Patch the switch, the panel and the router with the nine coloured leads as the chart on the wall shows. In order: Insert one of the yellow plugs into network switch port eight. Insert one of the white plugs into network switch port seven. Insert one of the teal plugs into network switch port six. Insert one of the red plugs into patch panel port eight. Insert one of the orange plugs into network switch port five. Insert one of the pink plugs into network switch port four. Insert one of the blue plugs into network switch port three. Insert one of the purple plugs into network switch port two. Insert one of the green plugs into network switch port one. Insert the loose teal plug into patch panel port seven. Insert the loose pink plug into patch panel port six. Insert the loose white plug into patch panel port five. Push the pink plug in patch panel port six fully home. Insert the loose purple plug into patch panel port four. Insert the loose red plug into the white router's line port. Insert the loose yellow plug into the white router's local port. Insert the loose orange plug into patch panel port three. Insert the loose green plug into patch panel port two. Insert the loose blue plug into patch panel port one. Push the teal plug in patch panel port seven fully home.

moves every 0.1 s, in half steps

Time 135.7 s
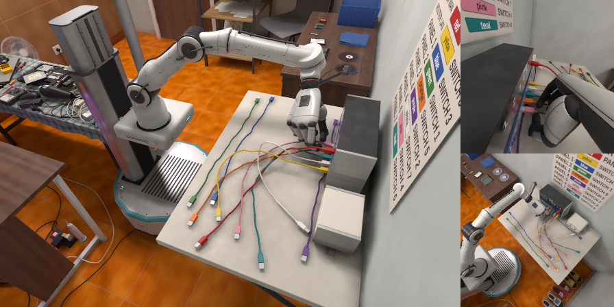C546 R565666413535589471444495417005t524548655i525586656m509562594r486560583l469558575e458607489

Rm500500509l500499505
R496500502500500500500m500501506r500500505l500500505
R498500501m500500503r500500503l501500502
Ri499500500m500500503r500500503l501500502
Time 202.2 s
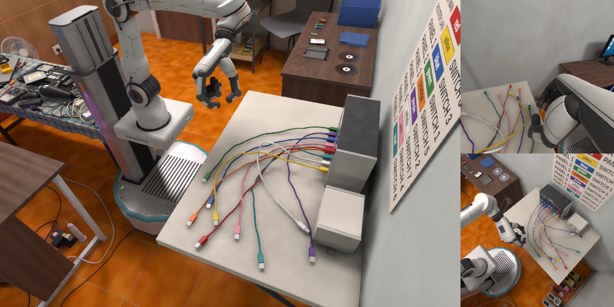C546 R483624418526586455413500450008t524546654i525589657m509561605r486558593l470556584e398575506

R406496478501518502500
R426498484501516502500
R446500488499512503500
R470500492499508503500
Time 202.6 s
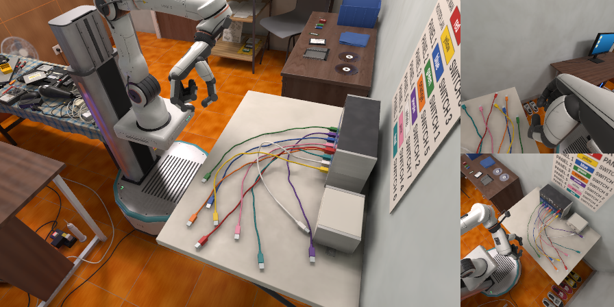C546 R466624414522585453409500459008t524546654i525589657m509561605r486558593l470556584e390575510

R487500495
hold
hold
hold
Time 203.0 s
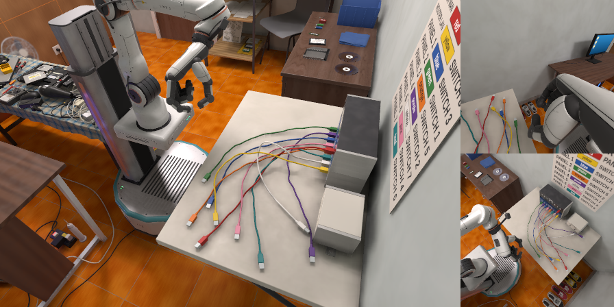C546 R464624414520586452408500461008t524546654i525589657m509561605r486558593l470556584e390575510

hold
R500500500
R501500502
hold
